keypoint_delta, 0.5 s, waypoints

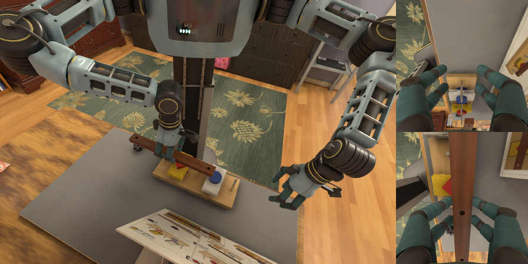R -51 493 370, -1 100 0, -39 0 -92, 26, tips 19 -20 130, 19 22 130, -19 21 130, -19 -21 130. L 285 504 252, -23 97 10, -40 0 -92, 49, tips 19 32 131, 19 -32 131, -19 -32 131, -19 32 131. Base. Camera 651, 6 72 69, 100 -8 0

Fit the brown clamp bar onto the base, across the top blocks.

R593508487495499486507499513t500518493i500470486m500470486r500528487 L500500500498500496502500505t500501500i500500500m500500500r500501500 B500500500
